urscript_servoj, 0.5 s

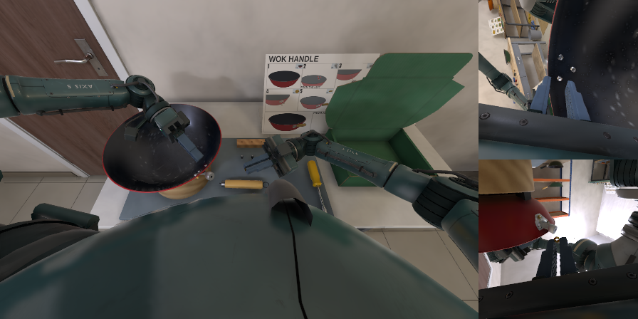R joints 56 25 -85 74 -22 76 59, 351 40 966, -61 79 2, -78 -59 -22, 7. L joints 90 65 -111 105 -33 69 159, 338 178 997, -40 -75 -53, 40 38 -84, 24. Torso joints 446. Base. Head 12 55. Camera 100 15 1363, 56 12 -82, 21 -98 0
servoj([0.9712, 0.4284, -1.4841, 1.2952, -0.3876, 1.3248, 1.0372]) # right
rq_move(239) # right
servoj([1.5629, 1.1386, -1.9323, 1.8330, -0.5830, 1.2051, 2.7668]) # left
rq_move(199) # left
set_torso([0.446])
set_base([0.000, 0.000, 0.0000])
set_head([0.2097, 0.9612])

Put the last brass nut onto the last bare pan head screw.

servoj([0.6680, 0.5227, -1.3812, 1.5358, -0.0439, 1.0393, 1.1741]) # right
rq_move(255) # right
